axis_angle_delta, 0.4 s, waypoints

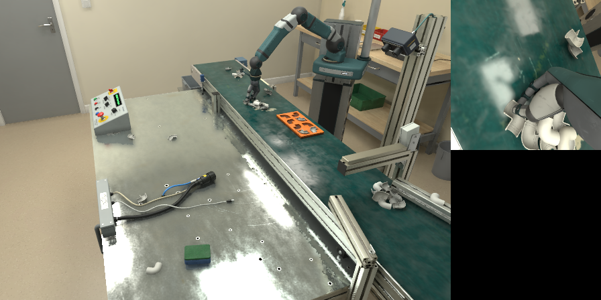R 509 -374 907, 58 -17 -80, -77 22 -60, 0, tips 20 34 125, 21 47 120, 5 40 64. Base. Camera 2286 435 1774, -74 -41 -53, -48 88 0

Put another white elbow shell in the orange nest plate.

position: 0.0 0.0 0.5; rotation: 1.00 -0.03 -0.04 0.1; gripper: 0.0; thumb: 0.1 0.6 -0.2; index: 0.0 -0.2 0.0; middle: 0.0 0.0 0.0
base: 0.0 0.0 0.0
